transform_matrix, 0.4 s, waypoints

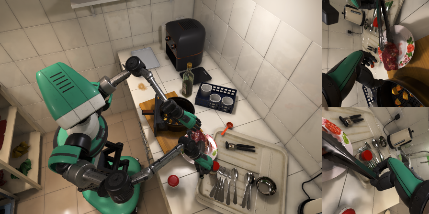R 657 -166 135, -9 -27 -96, 100 -3 -9, 10, tips 15 32 124, 23 57 124, 6 58 124, -10 43 56, -22 42 51. L 605 91 162, 23 47 -85, -80 59 12, 62, tips 15 -8 125, 21 -85 125, 4 -85 125, -12 -86 122, -27 -88 109. Base. Camera 509 -565 1123, -6 63 -77, 100 6 -4
right matrix: 0.007 0.996 -0.092 0.657 0.963 -0.031 -0.266 -0.166 -0.268 -0.086 -0.960 0.135; gripper: 0.010; thumb: 0.015 0.032 0.124; index: 0.023 0.057 0.124; middle: 0.006 0.058 0.124; ring: -0.010 0.043 0.056; little: -0.022 0.042 0.051
left matrix: -0.559 -0.798 0.225 0.605 -0.653 0.591 0.474 0.091 -0.511 0.118 -0.851 0.162; gripper: 0.062; thumb: 0.015 -0.008 0.125; index: 0.021 -0.085 0.125; middle: 0.004 -0.085 0.125; ring: -0.012 -0.086 0.122; little: -0.027 -0.088 0.109
base: 0.000 0.000 0.000

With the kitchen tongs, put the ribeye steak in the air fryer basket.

right matrix: 0.006 0.996 -0.092 0.656 0.963 -0.030 -0.267 -0.165 -0.268 -0.087 -0.959 0.135; gripper: 0.000; thumb: 0.018 0.055 0.116; index: 0.021 0.044 0.119; middle: 0.006 0.049 0.120; ring: -0.010 0.043 0.055
left matrix: -0.707 -0.551 0.442 0.582 -0.265 0.787 0.557 0.060 -0.655 0.277 -0.703 0.162; thumb: 0.015 -0.009 0.125; ring: -0.012 -0.085 0.122; little: -0.027 -0.087 0.109
